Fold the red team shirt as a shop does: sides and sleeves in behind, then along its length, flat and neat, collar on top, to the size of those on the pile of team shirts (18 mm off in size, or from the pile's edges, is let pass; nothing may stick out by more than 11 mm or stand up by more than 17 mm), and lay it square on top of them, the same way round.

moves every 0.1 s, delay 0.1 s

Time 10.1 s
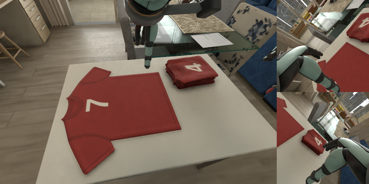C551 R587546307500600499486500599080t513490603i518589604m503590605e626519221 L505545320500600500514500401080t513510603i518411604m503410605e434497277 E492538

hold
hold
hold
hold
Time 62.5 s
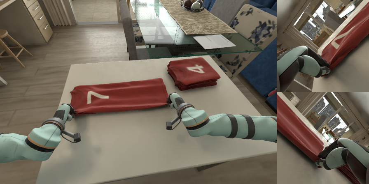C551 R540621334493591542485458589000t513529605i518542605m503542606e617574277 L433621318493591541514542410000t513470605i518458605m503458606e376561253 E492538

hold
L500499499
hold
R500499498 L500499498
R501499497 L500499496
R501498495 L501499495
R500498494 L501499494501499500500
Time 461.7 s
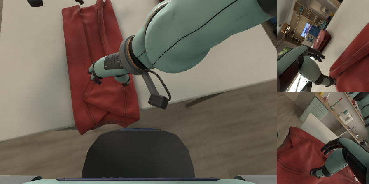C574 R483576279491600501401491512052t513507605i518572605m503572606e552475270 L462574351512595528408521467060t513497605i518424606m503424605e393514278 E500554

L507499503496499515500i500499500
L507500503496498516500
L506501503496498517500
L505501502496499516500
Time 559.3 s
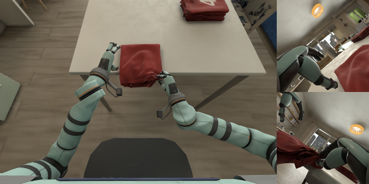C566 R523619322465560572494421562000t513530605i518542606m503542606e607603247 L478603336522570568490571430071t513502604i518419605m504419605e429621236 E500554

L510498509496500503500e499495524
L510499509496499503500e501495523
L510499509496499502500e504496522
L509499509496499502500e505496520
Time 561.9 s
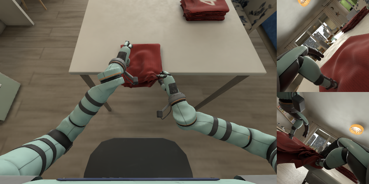C566 R523619322465560572494421562000t513530605i518543606m503542606e607603247 L489613347513582556486557419070t512502604i518419605m504419605e431617255 E500554

L500499500
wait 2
L499499500500500500500
Lt501501499
hold
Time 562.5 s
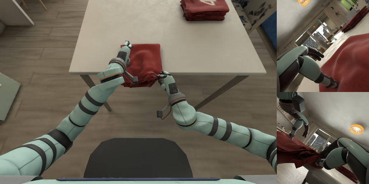C566 R523619322465560572494421562000t513530605i518543606m503542606e607603247 L489613348513582556486557419070t513502605i518419605m504419605e431617255 E500554

L500500499
hold
Lt500501500
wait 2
L500499500
R499499500 L500500501
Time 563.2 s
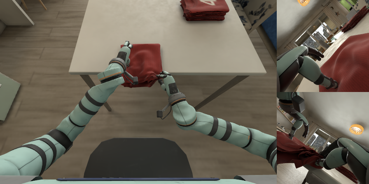C566 R523619322465560572494421562000t513530605i518543606m503542606e607603247 L489614348513582556486557419071t513502604i518419605m504419605e431617255 E500554

R499499501
R500498502 L499500502
R500498502 L499500504
R500499503 L500500504
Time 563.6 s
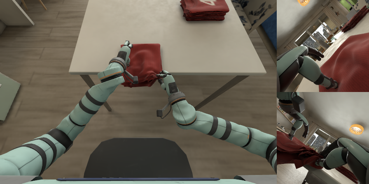C566 R522619323465560572494421562000t513530605i518543606m503542606e607603248 L489614349513582555486557419071t513503604i518419605m504419605e431617256 E500554

R499499503 L500499504t499500500
R499498502 L500499505
R500498502 L500500505
R500498502 L500500505
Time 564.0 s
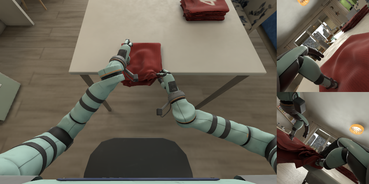C566 R522619324465560572494422562000t513530605i518543606m503542606e607603249 L490614351513582555486557419071t513502605i518419605m504419605e431616257 E500554

R499498501 L499499504
R499499501 L499499502
L499500501
hold
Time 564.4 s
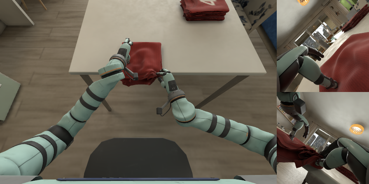C566 R522619325465559572494421562000t513530605i518543606m503542606e607603249 L489614352513582555486557419071t513502605i518419605m504419605e431616259 E500554

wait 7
R500498500 L500499501
R500498501 L500499502
R499498502 L499500503
R499499503 L499500504
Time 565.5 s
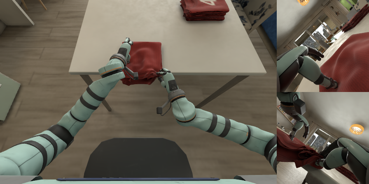C566 R522618326465560572494421562000t513530605i518543606m503542606e607603249 L490614353513582555486557419071t513502605i518419605m504419605e431616259 E500554

R500499503 L499500505
R500499504 L499500506
R500499504e499498506 L499499506
R499498504e500498506 L499500506
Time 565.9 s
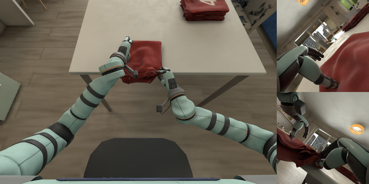C566 R523619328465559573494421562000t513530605i518543606m503542606e606603251 L489614355513582555486557419071t513502605i518419605m504419605e431615261 E500554

R499498504e499499505 L499500505
R500498503e499499503 L499499505
R500499502e499499502 L499500504t499501499
R500499501 L499500502
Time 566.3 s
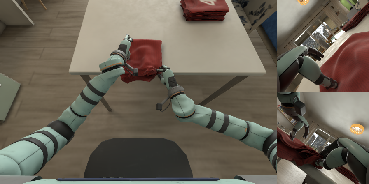C566 R523619330465559572494421562000t513530605i518543606m503542606e606602252 L489614357513582555486557419070t513502604i518419605m504419605e432614263 E500554

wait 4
Lt500501500
L500499500t500501501
L500497500
L499495500
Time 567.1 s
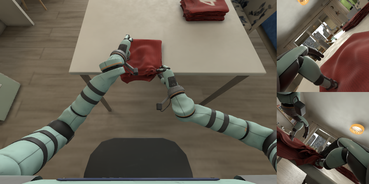C566 R523619330465560572494421562000t513530605i518543606m503542606e606602253 L489614358513582555486557419071t513503605i518419605m504419605e432614263 E500554

L499490499
L500486498t499500500
L500484498
L499485497501500500500t500499500
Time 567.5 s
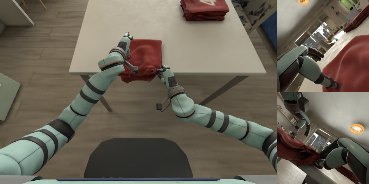C566 R523619329465560572494421562000t513530605i518543606m503542606e606602252 L489609357513582556486557419072t512503605i518419605m504419605e432613264 E500554

L498488494502500499500
L498492492504500498500
L498494490505500498500e493503493
L497495487504500498500
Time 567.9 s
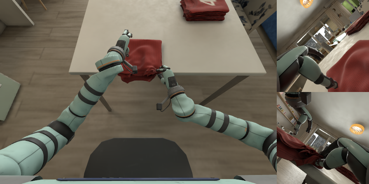C566 R523619329465560572494421562000t513530605i518543606m503542606e606602252 L489605354515579560487561422071t512502605i518419605m504419605e431614262 E500554

L497495484504500498500
L497495482505500498500
L497496480504500498500
L497497480504500498500
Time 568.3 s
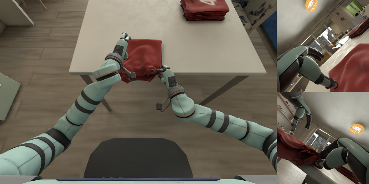C566 R523619329465560572494421562000t513530605i518543606m503542606e606602252 L488604347517575564489566426071t512502605i518419605m504419605e429617254 E500554

L497498479504500498500
L497498479504500498500
L496498480505500498500
L496498480505500498500e492503481
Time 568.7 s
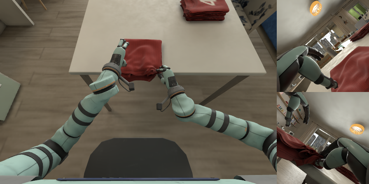C566 R523619330465560572494421562000t513530605i518543606m503542606e606602252 L486603338519569569492572431071t512502605i518419605m504419605e427620245 E500554

L496499481504500498500
L496500483504500498500
L496501483504500498500
L496503482505500498500
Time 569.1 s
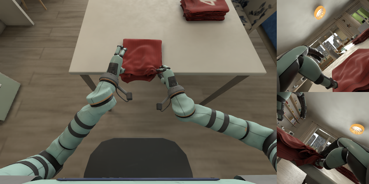C566 R523618330465560572494421562000t513530605i518543606m503542606e606602252 L485603331522564573494576435071t512502605i518419605m504419605e424621236 E500554

Ri496470481 L495504482505500498500
L495506482505500497500
L495507483505500497500
L495508485505500498500e499498475
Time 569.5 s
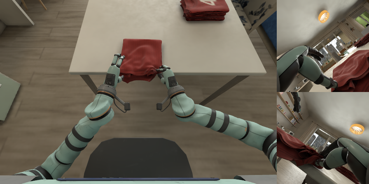C566 R523619330465560572494421562000t513530605i518543606m503542606e606602253 L483605324523559578496580440071t512502605i518419605m504419605e423621226 E500554

L495509488505499498500e502498477
L496510490505500497500e507499477
L498510493505500498500e511499480
L499511496504500499500
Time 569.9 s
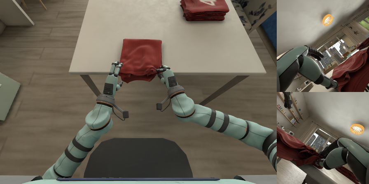C566 R523619330465560572494421562000t513530605i518543606m503542606e606602253 L482610319525551582500585447071t512502605i518419605m504419605e426620213 E500554

L500513499504500499500e507500492
L500514500504500500500e502500498
L499513500503500500500
L499511500502500500500
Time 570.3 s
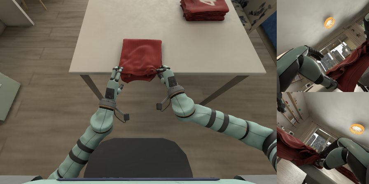C566 R523619330465560572494421562000t513530605i518543606m503542606e606602253 L482616319525547585500587452071t512502605i518419605m504419605e428620211 E500554

L500508500502500500500
L500504500
hold
hold
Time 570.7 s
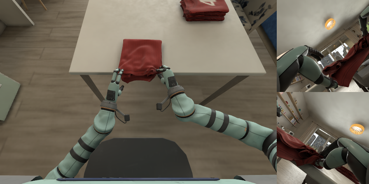C566 R523619330465560572494421562000t513530605i518543606m503542606e606602253 L482619320526545586500589454071t512502605i518419605m504419605e425620213 E500554

hold
L500500499
L500501499501500500500
L500502499
L500503500501500500500
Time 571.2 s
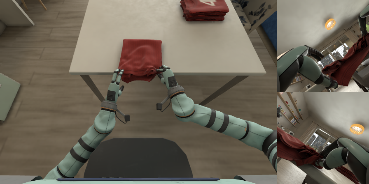C566 R523619330465560572494421562000t513530605i518543606m503542606e606602253 L482620320526544586500589454071t512502605i518419605m504419605e425620213 E500554

L501503500
L501504500501500500500
L501504500502499500500
L501504500
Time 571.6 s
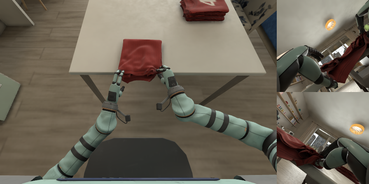C566 R523619330465560572494421562000t513530605i518543606m503542606e606602253 L482622320525543587500590456071t512502605i518419605m504419605e424620215 E500554

L501504501501500500500
L501504501502500501500
L501504501
L502503502501500500500
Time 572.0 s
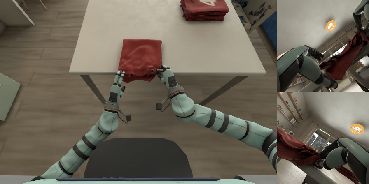C566 R523619330465560572494421562000t513530605i518543606m503542606e606602253 L483625321524541588500591458071t512502605i518419605m504419605e423620218 E500554

L502503502502499500500
L501502503
L500501504
L501501505
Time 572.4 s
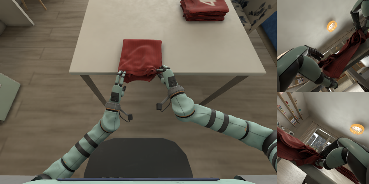C566 R523619330465560572494421562000t513530605i518543606m503542606e606602253 L483626323524539589500591460071t512502605i518419605m504419605e423621220 E500554

L501500505
L500500504
L500500504
L500499505
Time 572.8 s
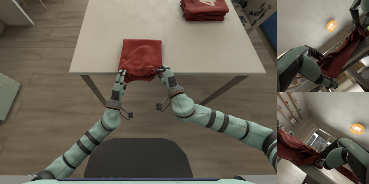C566 R523619330465560572494421562000t513530605i518543606m503542606e606602253 L484627325524539589500591460071t512502605i518419605m504419605e424621223 E500554

L500499505
L500500505
L500499505
L500498504
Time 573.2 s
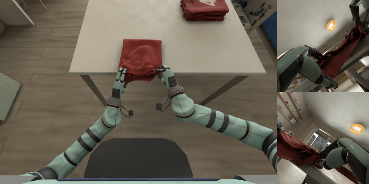C566 R523619330465560572494421562000t513530605i518543606m503542606e606602253 L484627328524539589500591460071t512502605i518419605m504419605e425621225 E500554

L500498504
L500498505
L499498505
L499497504
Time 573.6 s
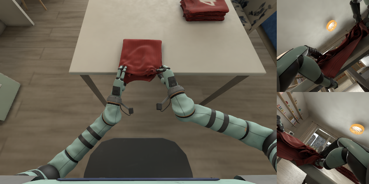C566 R523619330465560572494421562000t513530605i518543606m503542606e606602253 L484627330524539589500591459071t512502605i518419605m504419605e425621227 E500554

L500496504
L500495503
L500494500
L499493498
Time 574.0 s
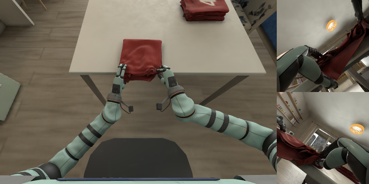C566 R523619330465560572494421562000t513530605i518543606m503542606e606602253 L484626332524539589500591460071t512502605i518419605m504419605e425621228 E500554

L499493498
L500493498e503501496
L500493498e504501496
L500493498500500499500
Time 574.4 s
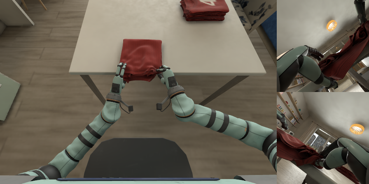C566 R523619330465560572494421562000t513530605i518543606m503542606e606602253 L484623331524540589500591459071t512502605i518419605m504419605e427621226 E500554

L499493497
L499493497500500499500
L499493497500499499500
L499494497499499499500
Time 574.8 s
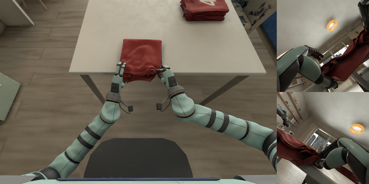C566 R523619330465560572494421562000t513530605i518543606m503542606e606602253 L484620330524540589502591459071t512502605i518419605m504419605e427622224 E500554

L499494498499500498500
L499493498499500498500
L498493498499499498500e501500499
L498493499499499498500e499500500
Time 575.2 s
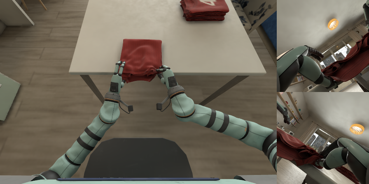C566 R523619330465560572494421562000t513530605i518543606m503542606e606602253 L483619329524541588504590457071t512502605i518419605m504419605e429622222 E500554

L498492499499500498500
L498493499498500498500e500500499
L498493499498499498500e499500500
L498493499498499498500e500500501
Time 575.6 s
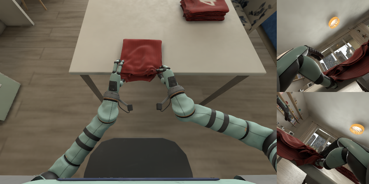C566 R523619330465560572494421562000t513530605i518543606m503542606e606602253 L483616329525542587507589455071t512502605i518419605m504419605e428622222 E500554

L498493500498500497500e499500502
L498493501498500497500e498500503
L498494502498500498500e499500504
L498495503
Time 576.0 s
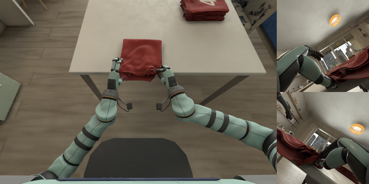C566 R523619330465560572494421562000t513530605i518543606m503542606e606602253 L482614330527544586511587452071t512502605i518419605m504419605e428622223 E500554

L498495502499500499500
L499496501
L499498501500500499500
hold
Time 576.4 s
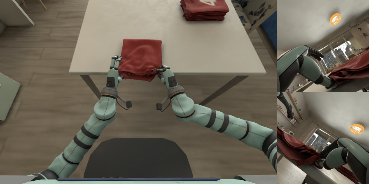C566 R523619330465560572494421562000t513530605i518543606m503542606e606602253 L481613331527545585512586451071t513502605i518419605m504419605e428622223 E500554

hold
L500498499
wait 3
L499500499499500500500t500496500i500506500m500505500
L499500499498500500500
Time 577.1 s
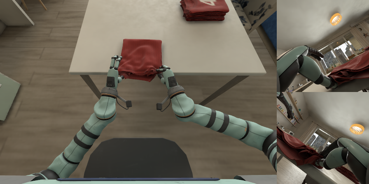C566 R523619330465560572494421562000t513530605i518543606m503542606e606602253 L481613331527545585512586450069t513502605i518420605m504419605e428622223 E500554

L499500500498500499500m500505500
L499500500498500499500t500497500i500506500m500505500
L499500500498500499500t500496500i500506500m500505500
L499500500498500500500i500506500m500505500
